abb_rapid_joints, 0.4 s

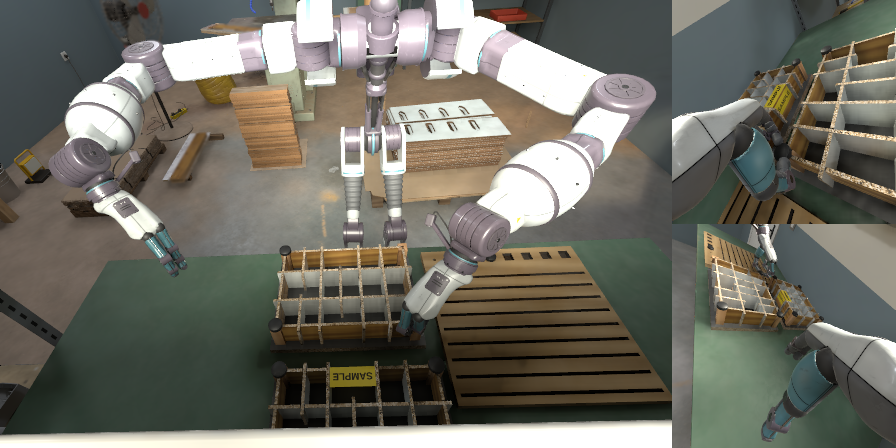R joints 98 86 -82 92 117 -60 -51, 624 -576 187, 0 0 -100, 66 75 0, 119, tips 21 -14 152, 30 130 154, 6 130 155. L joints 104 37 -97 94 72 -43 19, 781 25 91, 0 0 -100, -70 71 0, 12, tips 24 -36 133, 26 -82 135, 8 -55 79. Torso joints 498. Base. Camera 1139 -123 772, -70 -4 -71, 1 100 -6
T_ROB_R: MoveAbsJ [98.1,85.9,-82.2,92.0,116.8,-59.6,-51.4], vmax, fine, tool0;
T_ROB_R: g_MoveTo 119.0;
T_ROB_R: Set_thumb [21.3,-13.6,151.9];
T_ROB_R: Set_index [29.9,129.6,153.6];
T_ROB_R: Set_middle [5.8,130.3,154.5];
T_ROB_L: MoveAbsJ [103.6,36.8,-97.3,93.7,72.1,-43.0,18.5], vmax, fine, tool0;
T_ROB_L: g_MoveTo 11.7;
T_ROB_L: Set_thumb [24.3,-36.2,132.8];
T_ROB_L: Set_index [25.8,-81.6,134.6];
T_ROB_L: Set_middle [8.5,-55.0,79.3];
Set_torso [497.8];
Set_base [0.0,0.0,0.0];

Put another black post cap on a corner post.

T_ROB_R: Set_thumb [21.2,-13.5,151.9];
T_ROB_R: Set_index [30.0,129.5,153.6];
T_ROB_R: Set_middle [5.7,130.2,154.5];
T_ROB_L: MoveAbsJ [103.3,36.8,-97.4,93.6,71.9,-42.8,18.5], vmax, fine, tool0;
T_ROB_L: g_MoveTo 10.0;
T_ROB_L: Set_thumb [24.3,-35.3,132.9];
T_ROB_L: Set_index [25.8,-82.7,134.6];
T_ROB_L: Set_middle [8.5,-55.0,79.2];
Set_base [0.1,-0.1,0.0];
